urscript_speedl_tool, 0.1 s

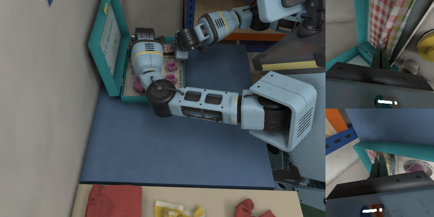R 60 904 1136, -17 78 61, -3 61 -79, 2. L -115 903 1145, -22 77 61, -4 61 -79, 3. Base. Camera 948, 0 75 66, 100 0 0

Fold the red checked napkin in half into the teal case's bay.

speedl(in_tool([0.001, 0.006, -0.002, 0.00, 0.00, 0.00]), a=5) # right
rq_move(252) # right
speedl(in_tool([0.000, 0.007, -0.003, 0.00, 0.00, 0.00]), a=5) # left
rq_move(253) # left
set_base([0.000, 0.000, 0.00])
